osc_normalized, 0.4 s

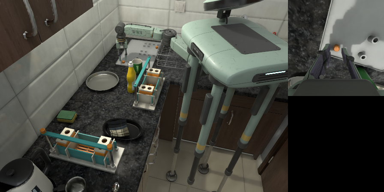R 745 424 51, 0 0 -100, -12 -99 0, 33. Base. Camera -719 579 907, 74 -17 -65, -22 -98 0

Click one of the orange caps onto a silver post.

[-0.006, -0.011, -0.148, 0.000, 0.000, 0.000, 0.45, 0.000, 0.000, 0.000]
